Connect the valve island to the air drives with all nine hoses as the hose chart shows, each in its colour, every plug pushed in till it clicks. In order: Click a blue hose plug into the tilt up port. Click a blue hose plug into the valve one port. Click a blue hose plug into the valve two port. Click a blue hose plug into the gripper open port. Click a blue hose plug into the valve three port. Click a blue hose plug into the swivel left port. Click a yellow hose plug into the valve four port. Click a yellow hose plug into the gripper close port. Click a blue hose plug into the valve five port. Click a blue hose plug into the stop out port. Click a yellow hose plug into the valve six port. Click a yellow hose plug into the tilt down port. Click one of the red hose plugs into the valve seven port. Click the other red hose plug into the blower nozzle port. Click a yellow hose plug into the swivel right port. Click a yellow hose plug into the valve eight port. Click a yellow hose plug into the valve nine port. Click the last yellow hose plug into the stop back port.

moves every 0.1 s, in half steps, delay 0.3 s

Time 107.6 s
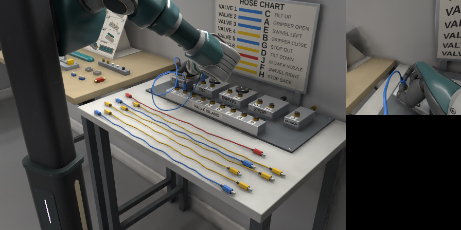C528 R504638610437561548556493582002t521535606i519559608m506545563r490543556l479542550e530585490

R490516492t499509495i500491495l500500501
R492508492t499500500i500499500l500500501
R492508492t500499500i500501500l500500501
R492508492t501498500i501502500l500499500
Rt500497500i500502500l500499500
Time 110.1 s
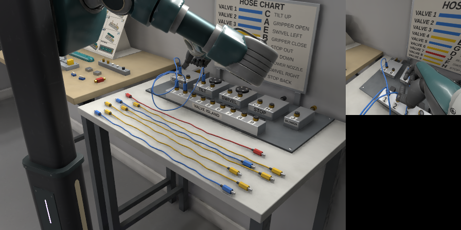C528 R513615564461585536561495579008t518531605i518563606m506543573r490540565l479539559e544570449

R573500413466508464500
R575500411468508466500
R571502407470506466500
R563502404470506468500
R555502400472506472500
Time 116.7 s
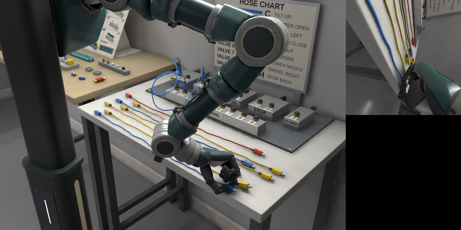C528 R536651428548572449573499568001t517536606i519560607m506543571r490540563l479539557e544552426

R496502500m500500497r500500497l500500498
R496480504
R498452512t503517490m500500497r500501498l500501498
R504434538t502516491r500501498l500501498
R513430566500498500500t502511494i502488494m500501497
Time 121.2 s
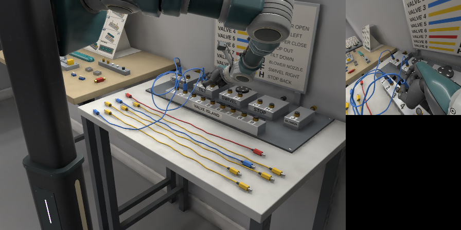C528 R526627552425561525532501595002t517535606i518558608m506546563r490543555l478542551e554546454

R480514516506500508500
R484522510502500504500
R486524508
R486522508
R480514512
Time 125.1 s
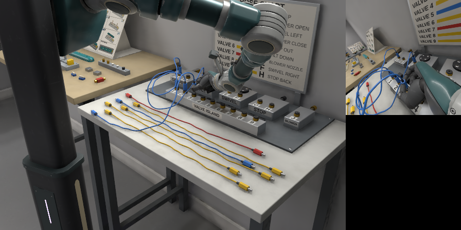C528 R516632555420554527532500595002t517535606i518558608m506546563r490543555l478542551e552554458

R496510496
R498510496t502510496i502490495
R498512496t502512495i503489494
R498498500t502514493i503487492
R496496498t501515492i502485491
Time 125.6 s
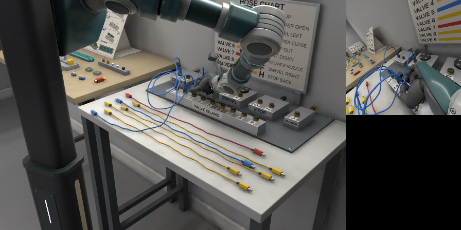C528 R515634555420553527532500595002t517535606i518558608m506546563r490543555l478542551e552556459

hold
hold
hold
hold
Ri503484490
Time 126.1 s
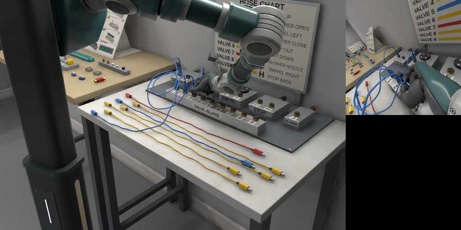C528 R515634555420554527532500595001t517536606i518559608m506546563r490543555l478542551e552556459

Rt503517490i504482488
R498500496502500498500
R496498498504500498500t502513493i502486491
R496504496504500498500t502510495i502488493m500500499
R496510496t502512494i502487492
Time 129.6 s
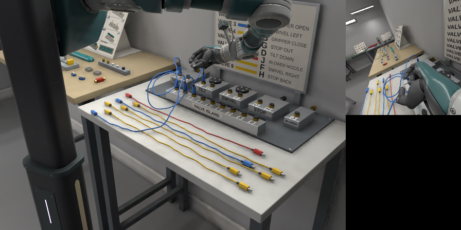C528 R511608551417555487483497598011t517528606i518566607m506543573r490540566l478539559e555541463

R438492512500442498500i499503501m500500502r500500501l500500501
R440494512504444494500t500496502m500500502l500500502
R440496508510446490500m500500501
R442496504516448486500e467484580
R442496500520448486500
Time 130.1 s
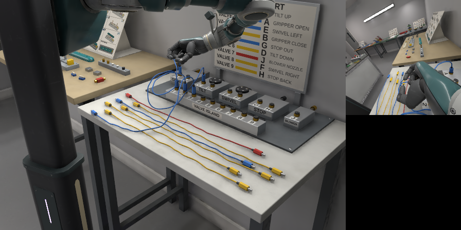C528 R496605552436555447435497576009t517530605i518564607m506543574r490540565l479539559e552542487

R444496500524450486500
R444498496526450488500
R444498494528452490500
R444498492530454494500
R446498490534454496500
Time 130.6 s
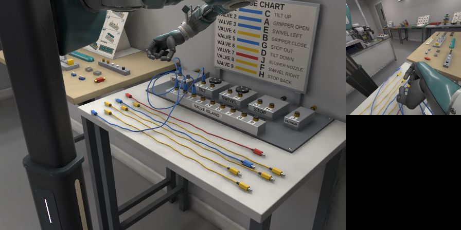C528 R482605553473571435407498536011t517529606i517566607m506543574r490540566l479539560e543538507

R446498486534454498500
R446498484536456502500
R446500484536456506500
R446500482536458508500
R444500482538460510500
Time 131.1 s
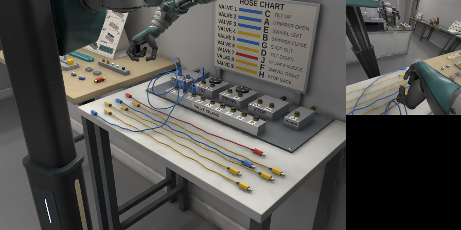C528 R469606551502589454400498493011t517529606i517566607m506543574r490540566l479539560e536533517

R442498482538460514500
R442500480538462518500
R440502478538464522500
R436508479540472526500
R432518477542482530500
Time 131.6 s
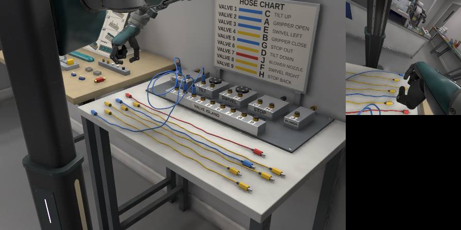C528 R454606548504599490411499455011t517529606i517566607m506543574r490540566l479539560e533532521

R430532477542492532500
R432546479544498534500e510552480
R438566482546500536500e510568474
R448584484546500538500e506590464
R458594486536500530500
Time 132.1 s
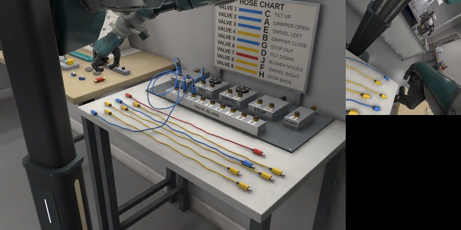C528 R436611544479594528420500439011t517529606i517566607m506543574r490540566l479539560e534538519

R468596490522500518500
R474584494512500510500
R480566496e476542500
R486540496e484520506
R494516498
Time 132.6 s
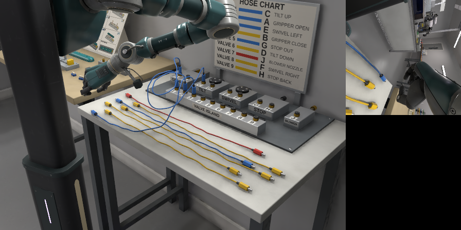C528 R424633543459573554420500439011t517529606i517566607m506543574r490540566l479539560e533560513

R498504498
hold
hold
R494508504e494508500
R490522516e488522496
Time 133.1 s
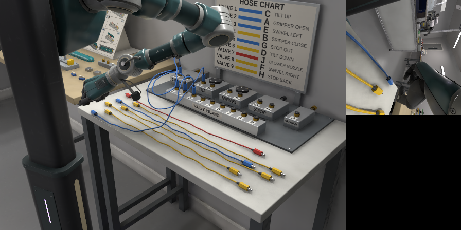C528 R422640542458572556420500440011t517529606i517566607m506543574r490540566l479539560e530566513

R488534520e482532496
R488540516e480534494
R492538510
R496530504
R500518496
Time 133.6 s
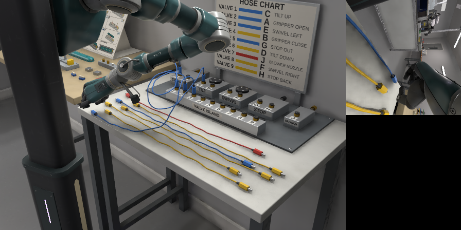C528 R421645546458572555420500440011t517529606i517566607m506543574r490540566l479539560e528570512

R504508490
R506502490
R506500488
R506498488
R506498488
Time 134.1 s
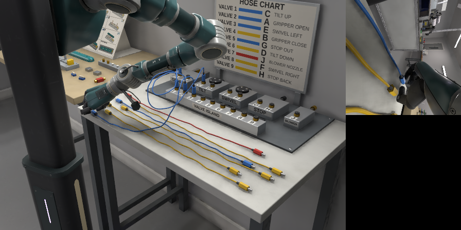C528 R421651546458572556420500440011t517529606i517566607m506543574r490540566l479539560e525575510

R504500490
hold
hold
hold
hold
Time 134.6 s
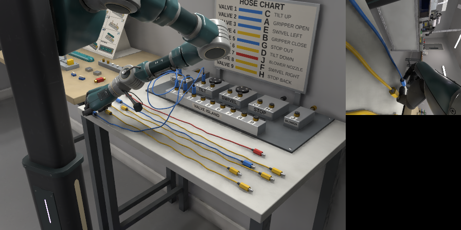C528 R423651543458572556420500440011t517529606i517566607m506543574r490540566l479539560e528574508

hold
R496506500t500499501
R496512500
hold
Rt501503501i500497501
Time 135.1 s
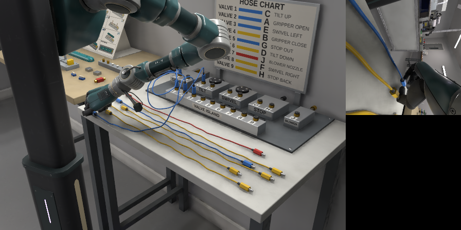C528 R423651543458572556420500440011t517529606i517566607m506543574r490540566l479539560e528574508

Rt501505500i500496501
hold
Ri500495501
R500508498
Ri501495500
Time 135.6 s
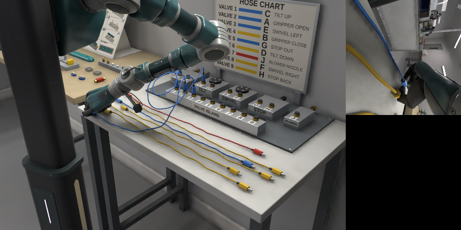C528 R423652543458572556420500440007t517532606i518564607m506543574r490540566l479539560e527575508

Ri501495500
Rt500497500i500497500
Rt501505497i501494497m500500499r500500499l500500499
Rt502512493i502488493m500500497r500500497l501500497
Rt502517491i503484490
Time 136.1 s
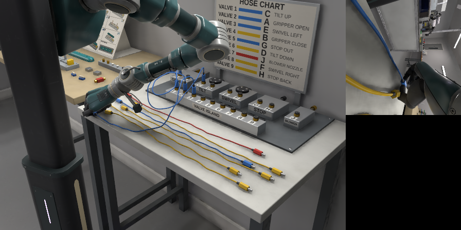C528 R423652543458572555420500440004t517533606i518561608m507543574r490540566l479539560e527576507

R500506498i503484491m500500497r500500497
Rt502516492i503484492m500500497r500500497l501500497
Rm500500497
Rt503516491m500500497r500500497
Rm500500497r500500497l500500498
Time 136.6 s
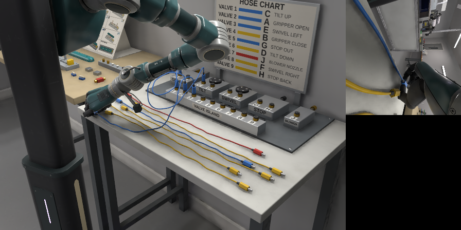C528 R423652543458572556420500440002t517535605i520559606m507544571r490540563l479539557e527575508

R500502498
R500478498m500500497r500501497l500501498
R502446498498500498500
R506418500492504494500t501515491i502486492m500501497l500501499e524454510
R510404498484510486500t500510494i501491495r499501498l500501499e528458500
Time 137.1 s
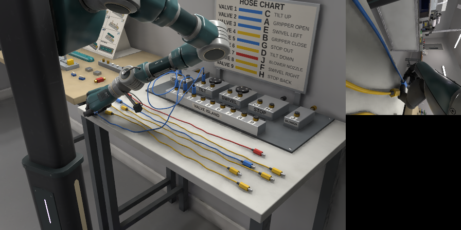C528 R423651543458572555420500440002t518534606i519559607m507544566r490540559l479539553e527575508

R512398498474522482500t500507496i501494497m500501498l500501499e522460502
R512396502466532478500t500508495i501493496m500501499r499501499l500501499e514456514
R514402504462536478500t500510494i501491495r500502500e506452524
R516412504458538480500t500512493i501489494e502446528
R524422504456538482500t501514492i502488493e504444524
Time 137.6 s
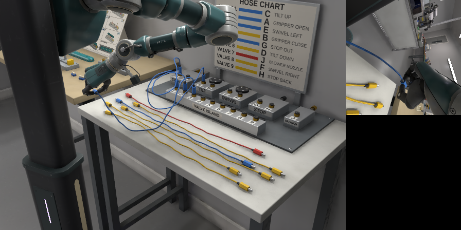C528 R427628543471583548414500449003t518534606i519558607m507545563r490541556l478541551e533564510

R532430508456538484500e508448514
R540442510456538488500e516454500
R548454514456538492500t502516491i503486492e520458490
R554470516456538496500t502515491i503487492e524462482
R556480518456540498500t501511494i502491495r500500499
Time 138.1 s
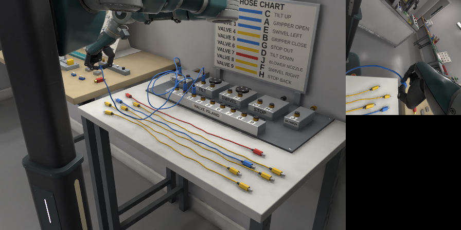C528 R435607543497599516402500480003t518534606i518558607m507545562r490543556l478542551e535551516

R558488520456540502500t500507496i501494497
R560492520458540504500
R562498520460540508500
R564500517460540510500
R566500519462542514500
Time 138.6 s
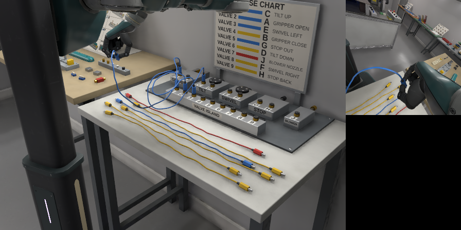C528 R451600546496597476401500517003t518534606i518558607m507545562r490543556l478542551e541543510

R568500519464544516500
R570502517468544518500
R572502515470544520500
R576502515474546522500
R580504513478548520500
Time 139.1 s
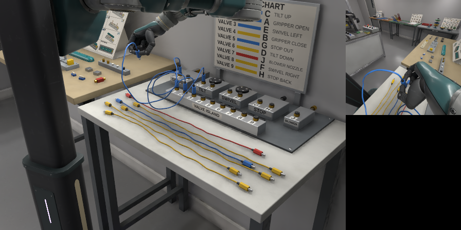C528 R468599551469581451415500553003t518534606i518558607m507545562r490543555l478542551e547546498

R584504509484552516500
R588504505492556510500
R592504503498558504500
R592506499500558502500
R594508497502558500500
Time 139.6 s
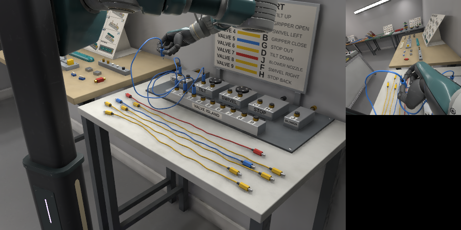C528 R490599555434563459448500585003t518534606i518558607m507545562r490543555l478542551e552549481

R598508497502558500500
R602508495500558500500t500509495i501493496
R604510493500558500500t501511494i502491495
R608514493500556500500t501510494
R610522493500556500500
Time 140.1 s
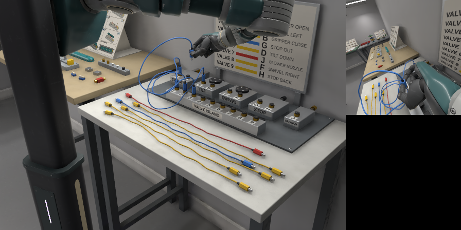C528 R516601556421562499499500600003t518534606i518558607m507545562r490543555l478542551e554545458

R608538495500552498500t500508495i501493496
R598556497500546498500t500510494i501491495
R578572499500530500500t501512493i502489494
R556578502502514500500t501514492i502488493
R536568502t502516491i503486492
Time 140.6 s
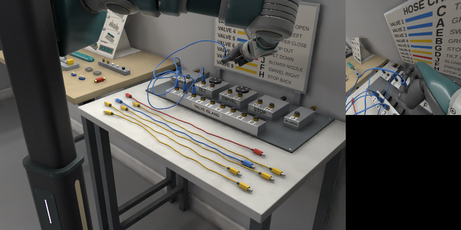C528 R547608555431562537548500588003t518534606i519558607m507545562r490543555l478542551e553542445

R522552502500502498500t502517489i503485490
R510528500
Rt502518490i503484491
Rt501513493i501488494
Rt501509496i500492497
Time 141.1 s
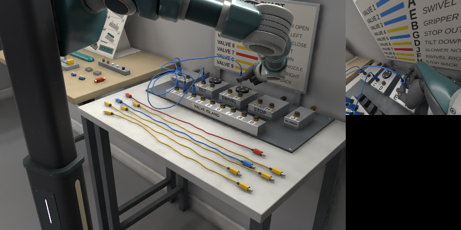C528 R560626556435562545557500582003t517534606i519558607m507545562r490543555l478542551e552553450

hold
Ri501492496
hold
R496496500
hold
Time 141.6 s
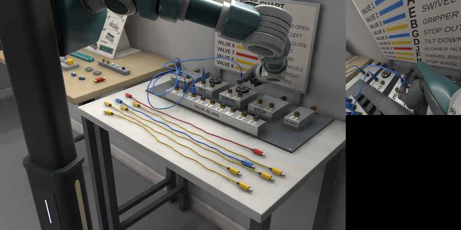C528 R560626556436562545557500582003t517535606i519558608m507545562r490543555l478542551e552553450

R498498500
hold
hold
R482504508
R468508516498500500500
R458514522
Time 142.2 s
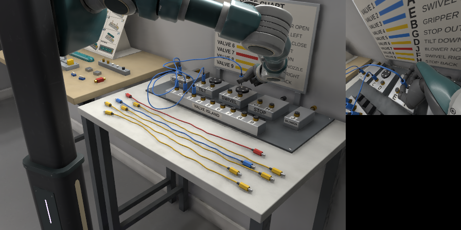C528 R560626556436562545557500582003t517534606i518558608m507545562r490543555l478542551e552553451

R462516522496500500500
R470518516
R480516510500500498500
hold
hold
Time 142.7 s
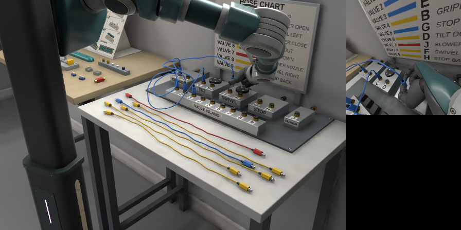C528 R552630561435563543557502582003t517534606i518558608m507545562r490543555l478542551e551555453

hold
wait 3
R498500498
hold
R498504502
R496506504
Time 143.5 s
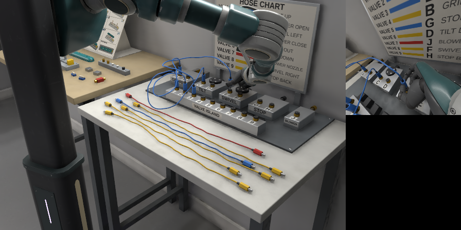C528 R551632562436563543557501582003t517534606i518558608m507545562r490543555l478542551e551557455

R496508504
R498508500
R498506498
R498508498
R496510498t501510495i502491495
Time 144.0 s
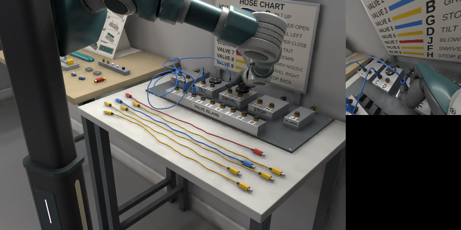C528 R551633562436563543557501582003t517534606i518558608m507545562r490543555l478542551e551558456

R496510498t501512494i502489494
R498512498t501514493i503487493
R498498498t501516491i503485492
R496496498
Ri503485491
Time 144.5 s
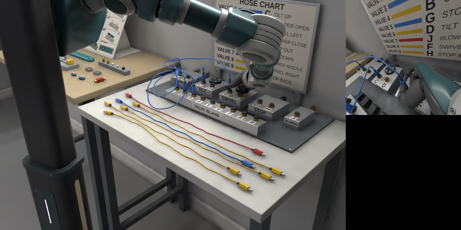C528 R551635562436563544557501582003t518534606i518558608m507545562r490543555l478542551e550560456

hold
hold
hold
Rt501512493i502488493
Rt501513493i502488492
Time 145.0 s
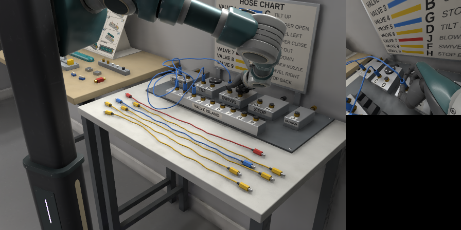C528 R551635562436563543557501582002t518535606i519558609m507545562r490543555l478542551e550559456

R498498498504500502500t501515491i501486491
R498500500506500502500t502517490i498486491
R498506500t503519489i498485490
R498514496i503483489
R496518494
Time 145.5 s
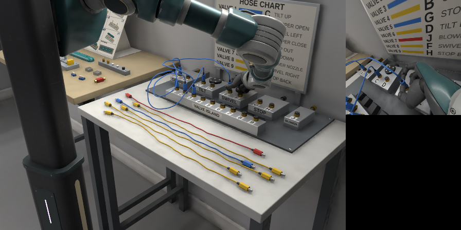C528 R551635562435562544557501582002t518535606i524556608m507545562r490543555l478542551e550560455

R494522492
R494524490
R492522490
R492520494
hold
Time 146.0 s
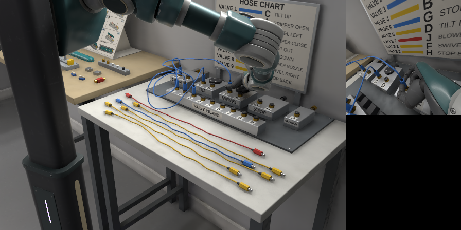C528 R551636562435561546557499582002t520535606i518558608m507545562r490543555l478542551e549562456

hold
hold
R492512494t499511494i502489493
R492504494t500502499i501498499
Rt500499500i500501500
Rt500498500i500501500
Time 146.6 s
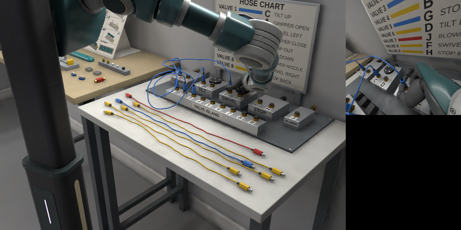C528 R551637562436562546557498582002t520535606i518558609m507545562r490543555l478542551e549563456

Rt500497501i499502500
Rt500497500i499502500
R494504496t499493501i499508499m500499503r500498502l500499502
Rt498495501m500499506r500499505l500499503
Rt498497500i500505499r500496507l501498506
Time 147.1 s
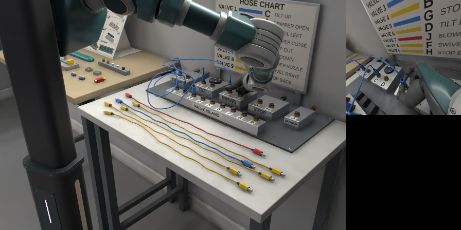C528 R551637562436562545557499582005t520533606i518560609m507545562r490543555l478542551e549562455

R494504498500500502500t498500499i500501500m500500506r500499510l501498507
R498492496t499498499i500501500m500500506r500499508l500499505
R506470490t499498500r500501508l500499505
R512440488498494498500m500499503r500501503l500500504
R516416486496482492500r500501499l500500502
